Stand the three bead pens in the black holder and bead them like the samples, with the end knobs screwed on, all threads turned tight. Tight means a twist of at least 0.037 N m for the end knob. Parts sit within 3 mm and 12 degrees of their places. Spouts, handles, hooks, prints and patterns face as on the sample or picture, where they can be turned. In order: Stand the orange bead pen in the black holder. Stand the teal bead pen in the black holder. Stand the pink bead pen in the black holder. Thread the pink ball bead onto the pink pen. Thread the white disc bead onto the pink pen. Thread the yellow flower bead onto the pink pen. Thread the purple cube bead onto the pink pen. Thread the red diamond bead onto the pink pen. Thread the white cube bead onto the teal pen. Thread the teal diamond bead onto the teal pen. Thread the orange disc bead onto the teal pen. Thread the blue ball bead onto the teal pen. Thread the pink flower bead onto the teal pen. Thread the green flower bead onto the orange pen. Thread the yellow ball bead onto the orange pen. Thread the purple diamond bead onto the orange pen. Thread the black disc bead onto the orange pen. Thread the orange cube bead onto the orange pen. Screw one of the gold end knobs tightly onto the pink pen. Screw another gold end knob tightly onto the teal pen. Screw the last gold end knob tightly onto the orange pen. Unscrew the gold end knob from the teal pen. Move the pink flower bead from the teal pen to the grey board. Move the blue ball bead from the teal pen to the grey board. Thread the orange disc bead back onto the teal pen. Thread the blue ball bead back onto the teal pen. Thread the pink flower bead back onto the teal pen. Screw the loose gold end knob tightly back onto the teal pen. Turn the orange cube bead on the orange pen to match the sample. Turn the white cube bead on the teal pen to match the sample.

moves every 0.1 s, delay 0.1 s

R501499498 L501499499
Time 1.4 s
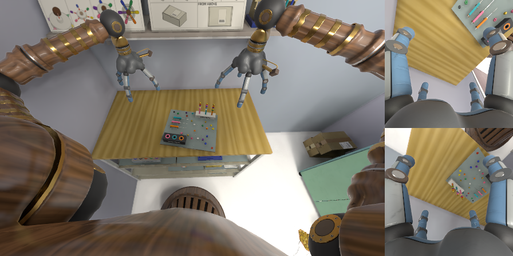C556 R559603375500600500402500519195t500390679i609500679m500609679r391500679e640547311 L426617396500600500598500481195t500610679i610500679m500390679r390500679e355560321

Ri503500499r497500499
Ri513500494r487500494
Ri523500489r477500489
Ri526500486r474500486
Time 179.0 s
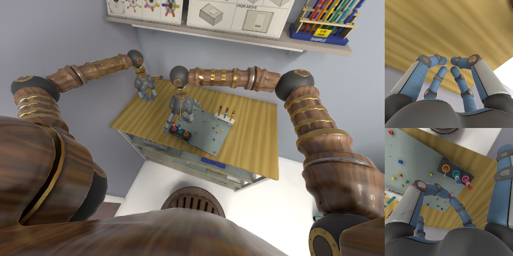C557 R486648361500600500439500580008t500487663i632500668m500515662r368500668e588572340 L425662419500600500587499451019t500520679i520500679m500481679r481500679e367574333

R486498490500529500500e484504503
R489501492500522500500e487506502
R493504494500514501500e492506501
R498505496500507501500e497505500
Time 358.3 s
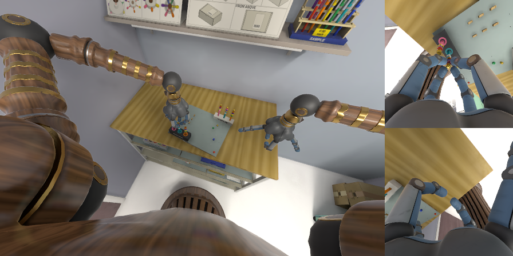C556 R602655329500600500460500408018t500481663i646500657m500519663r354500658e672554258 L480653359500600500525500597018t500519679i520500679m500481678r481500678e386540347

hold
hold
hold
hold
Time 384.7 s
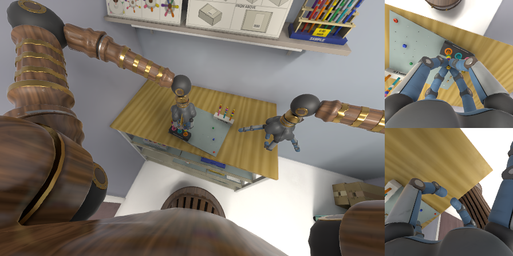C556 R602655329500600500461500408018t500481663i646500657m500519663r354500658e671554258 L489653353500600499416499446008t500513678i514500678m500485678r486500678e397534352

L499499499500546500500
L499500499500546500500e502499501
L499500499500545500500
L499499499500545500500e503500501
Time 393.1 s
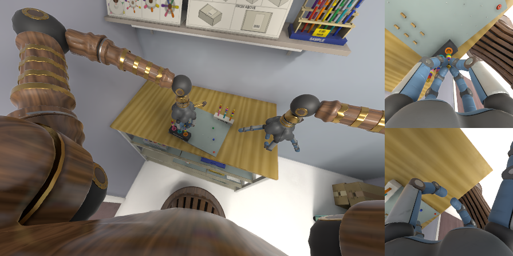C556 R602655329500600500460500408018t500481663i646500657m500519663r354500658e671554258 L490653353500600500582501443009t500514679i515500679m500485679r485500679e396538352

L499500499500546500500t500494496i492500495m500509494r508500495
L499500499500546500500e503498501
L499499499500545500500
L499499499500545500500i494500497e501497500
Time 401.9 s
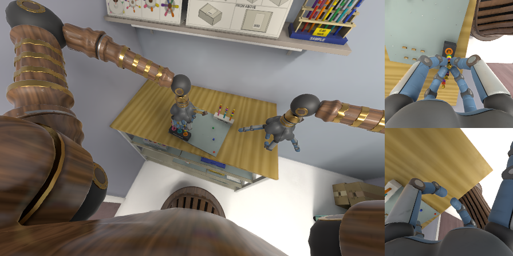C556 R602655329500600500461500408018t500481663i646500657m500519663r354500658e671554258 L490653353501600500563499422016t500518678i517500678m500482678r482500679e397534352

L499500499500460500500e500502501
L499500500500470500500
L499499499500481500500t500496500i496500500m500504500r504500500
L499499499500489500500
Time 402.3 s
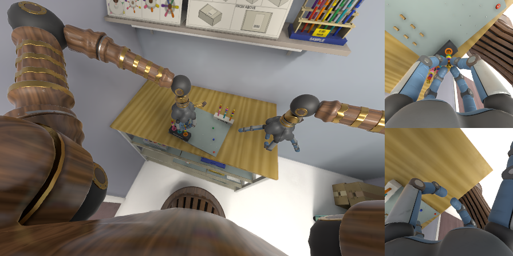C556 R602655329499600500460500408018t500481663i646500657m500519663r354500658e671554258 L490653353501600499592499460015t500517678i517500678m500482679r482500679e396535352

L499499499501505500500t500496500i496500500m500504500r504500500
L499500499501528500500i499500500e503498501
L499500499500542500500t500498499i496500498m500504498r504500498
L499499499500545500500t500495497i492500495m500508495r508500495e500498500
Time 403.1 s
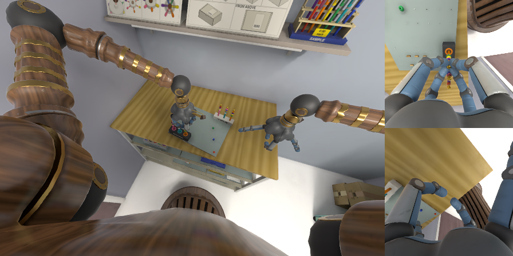C556 R602655329500600500461500408018t500481663i646500657m500519663r354500658e672554258 L490653353501600500511500401008t500513678i513500678m500486678r486500678e397534352

L499500499500545500500e501500501
L499500499500546500500
L499499499500546500500e502500501
L499499499500545499500e502498500
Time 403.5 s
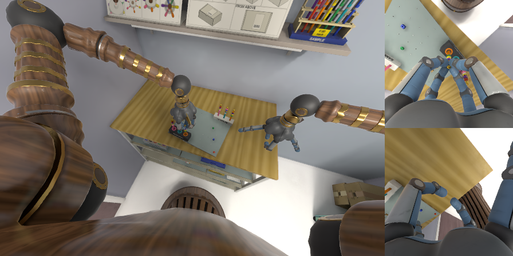C556 R602655329499600500461500408018t500481663i646500657m500519663r354500658e671554258 L490653353500600499443500418008t500513678i513500678m500486678r486500678e397533352

L499500500500545499500
L499500499500545500500e501500501
L499500499500545500500
L499499499500546500500e501500501
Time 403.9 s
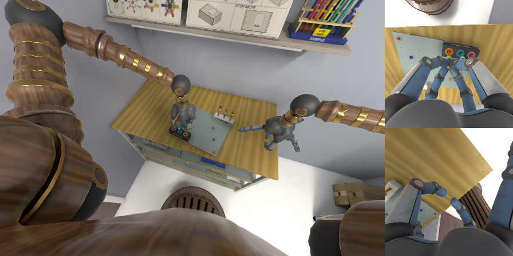C556 R602655329500600500461500408018t500481663i646500657m500519663r354500658e671554258 L490653353500600499404500473008t500513678i513500678m500486678r486500678e398533352

L499499500501546500500
L499500499501545500500e504501502
L499500499500545500500
L499499499500545500500e502500501
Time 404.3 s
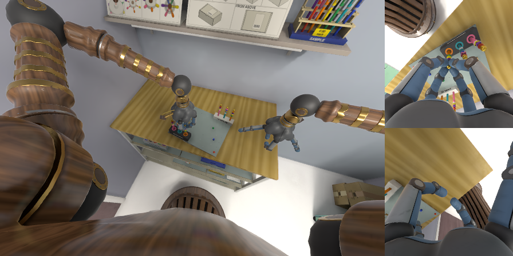C556 R602655329500600500460500408018t500481663i646500657m500519663r354500658e671554258 L490654353500600499410500543008t500513678i513500678m500486678r486500678e398533352

L499499499500546499500e502498500
L499500499500547499500
L499500499500547500500e501500501
L499499499501546500500i494501497m501506497r506499497
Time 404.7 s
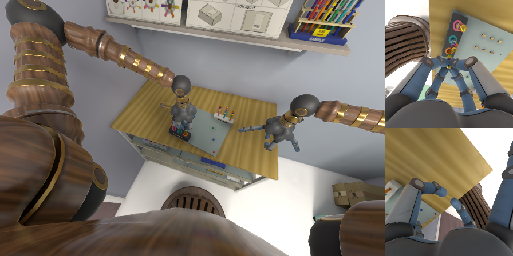C556 R602655329499600500461500408018t500481663i646500657m500519663r354500658e671554258 L490654353500600499460501592008t500513678i513500678m500486678r486500678e399532352

L499499499501546500500e502500501
L499499499500546500500
L499499499500545500500e502501501
L499500499500545499500e501499500
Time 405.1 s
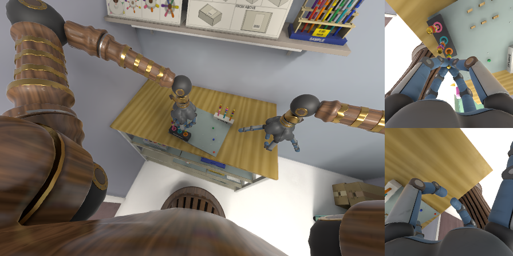C556 R602655329499600500461500408018t500481663i646500657m500519663r354500658e671554258 L490654353499600500530500595008t500513678i514500678m501486678r486500678e399532352

L499500499500545499500
L499499499500545500500e502500501
L499499499500533500500
L499499499500514500500
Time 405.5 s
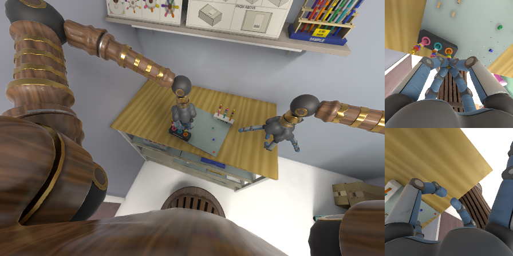C556 R602655329500600500460500408018t500481663i646500657m500519663r354500658e671554258 L490654353500600500580500560008t500513678i514500678m501486678r486500678e399532352

L499500499500503500500
hold
hold
hold
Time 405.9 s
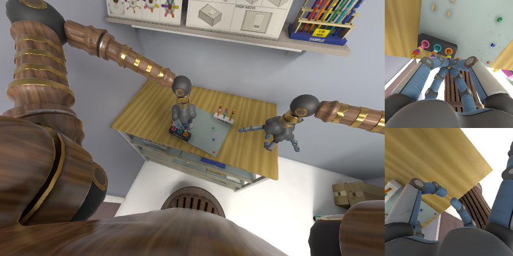C556 R602655329499600500460500408018t500481663i646500657m500519663r354500658e671554258 L490654353500600500582500557008t500513678i514501678m501486678r486500678e399532352

hold
hold
hold
hold
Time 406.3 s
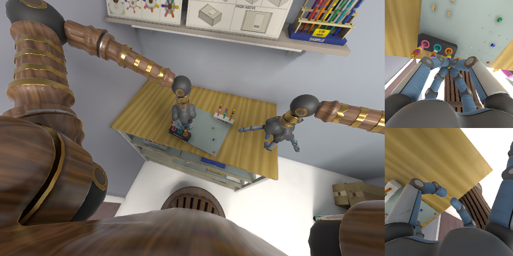C556 R602655329499600500461500408018t500481663i646500657m500519663r354500658e671554258 L490654353500600500582500558008t500513678i514501678m501486678r486500678e399532352

hold
hold
hold
Lt500495497i493500496r506501497
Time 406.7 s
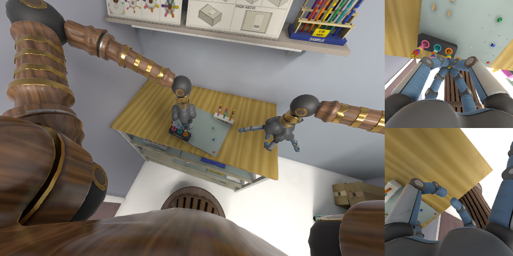C556 R602655329499600500461500408018t500481663i646500657m500519663r354500658e671554258 L490654353500600500582500558008t500513678i514501678m501486678r486500678e399532352

hold
hold
hold
hold
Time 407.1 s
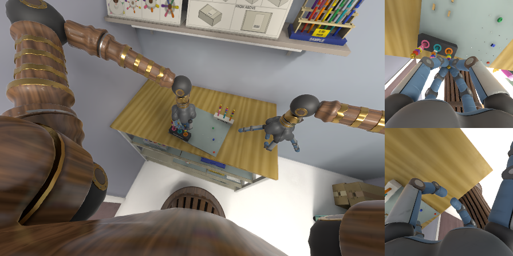C556 R602655329499600500461500408018t500481663i646500657m500519663r354500658e671554258 L490654353500600500582500558008t500513678i513500678m501486678r486500678e399532352

hold
hold
hold
hold
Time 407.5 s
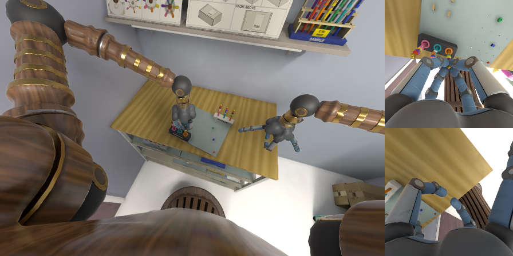C556 R602655329499600500461500408018t500481663i646500657m500519663r354500658e671554258 L490654353500600500582500558008t500513678i513500678m501486678r486500678e399532352

hold
Lt500496498i494500497m500505497r505500498
Lt500498499i498500499m500502499r502500499
Lt500501500i501500500m500499500r499500500
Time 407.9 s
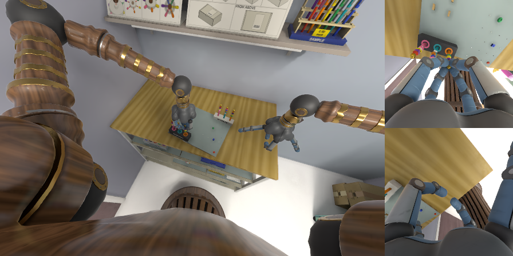C556 R602655329499600500461500408018t500481663i646500657m500519663r354500658e671554258 L490654353500600500582500558008t500513678i513500678m500485678r486500678e399532352

Lm500499500
Lt500502500i502500500m500498500r498500500
hold
hold
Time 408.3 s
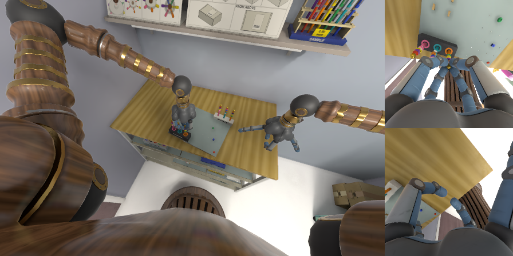C556 R602655329499600500460500408018t500481663i646500657m500519663r354500658e671554258 L490654353500600500582500558012t500515678i515500678m500484678r484500678e399532352

Lt500501500i501500500r499500500
L499499499500499499500t500502500i502500500m500499500r499500500
L499499499500484499500t500502501i502500501
L498499499500466500500t500502501m500499501r499500501e501501500
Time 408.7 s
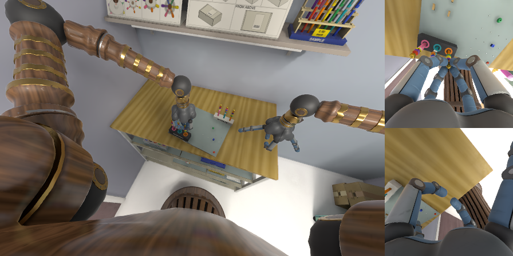C556 R602655329499600500461500408018t500481663i646500657m500519663r354500658e671554258 L490654353501600500575500566014t500517678i517500678m500483678r483500678e398532352

L498500499500457500500
L499500499500454500500r499500500e501502501
L499499499500454500500
L499499499500455500500e501502501
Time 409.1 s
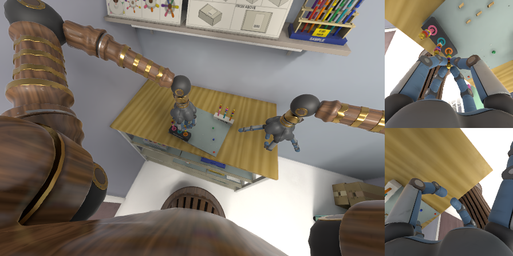C556 R602655329500600500461500408018t500481663i646500657m500519663r354500658e671554258 L490654353500600500516500599016t500518679i518500679m500482679r482500679e398532352

L499500499500455500500
L499500499500454500500e500503501
L499499499500454500500
L499499499500455500500e499501500
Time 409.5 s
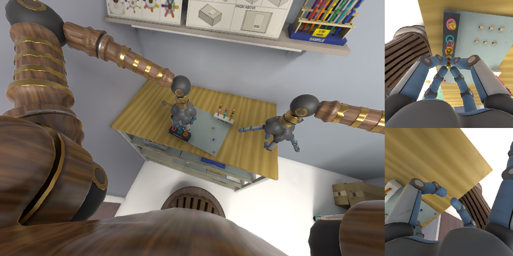C556 R602655329499600500460500408018t500481663i646500657m500519663r354500658e671554258 L490654353500600500448500585016t500518679i518500679m500482679r482500678e398533352

L499500499500455500500
L499500499500455500500e500503501
L499499499500455500500
L499499499500454500500e500503501
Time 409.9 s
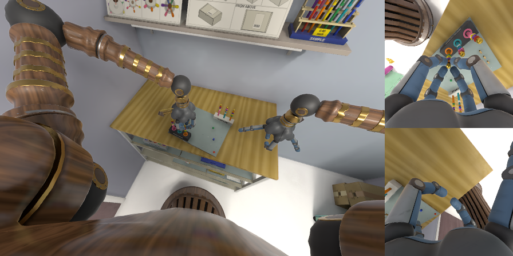C556 R602655329500600500461500408018t500481663i646500657m500519663r354500658e671554258 L490653353500600500405500532016t500518679i518500679m500482679r482500678e397533352

L499500499500454499500
L499500499500455499500e498503500
L499499499500455500500
L499499499500455500500e500501501
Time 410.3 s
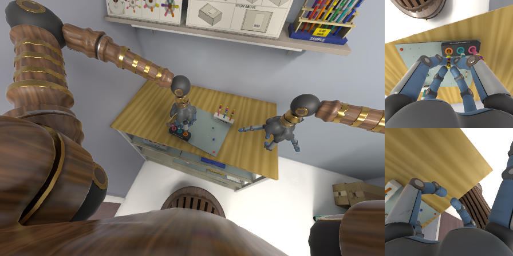C556 R602655329500600500461500408018t500481663i646500657m500519663r354500658e671554258 L490653353500600500407501462016t500518679i518500679m500482679r482500678e397534352

L500499499500455500500
L499499499500455500500e499503501
L499500499500454499500
L499500499500454499500e498504500
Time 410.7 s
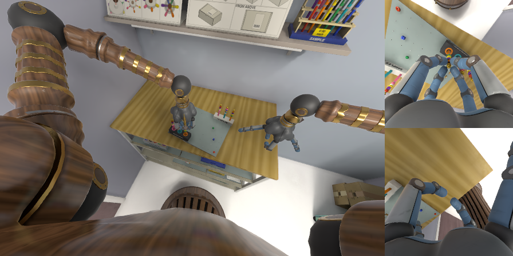C556 R602655329499600500461500408018t500481663i646500657m500519663r354500658e671554258 L490653353500600501455501411016t500518679i518500679m500482679r482500678e396536352

L499499499500455500500
L499499499500455500500e500502501
L499500499500455500500
L499500499500455500500e498503501
